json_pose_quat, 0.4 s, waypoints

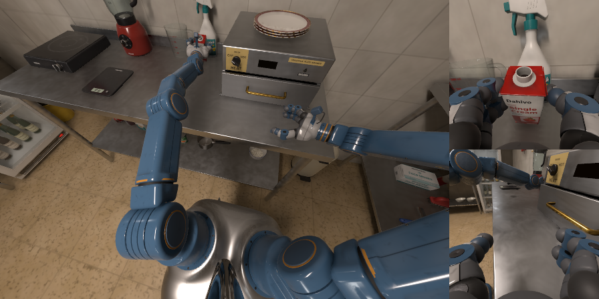R 457 -98 88, 33 92 -21, 94 -34 0, 85, tips 0 -55 116, 15 53 117, -15 53 117. L 862 356 115, 98 20 0, 20 -98 -3, 47, tips 0 37 116, 16 -34 117, -15 -32 117. Camera 48 17 495, 51 13 -85, 25 -97 0
{"right": {"position": [0.457, -0.098, 0.088], "rotation": [0.361, -0.636, -0.446, -0.516], "gripper": 0.085, "thumb": [0.000, -0.055, 0.116], "index": [0.015, 0.053, 0.117], "middle": [-0.015, 0.053, 0.117]}, "left": {"position": [0.862, 0.356, 0.115], "rotation": [0.081, -0.704, -0.058, -0.703], "gripper": 0.047, "thumb": [0.000, 0.037, 0.116], "index": [0.016, -0.034, 0.117], "middle": [-0.015, -0.032, 0.117]}}

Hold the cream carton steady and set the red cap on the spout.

{"right": {"position": [0.457, -0.097, 0.088], "rotation": [0.358, -0.638, -0.444, -0.518], "gripper": 0.086, "thumb": [0.000, -0.056, 0.116], "middle": [-0.015, 0.054, 0.117]}, "left": {"position": [0.862, 0.356, 0.116], "rotation": [0.081, -0.702, -0.060, -0.705], "gripper": 0.033, "thumb": [0.000, 0.027, 0.113], "index": [0.015, -0.024, 0.114], "middle": [-0.014, -0.027, 0.116]}}
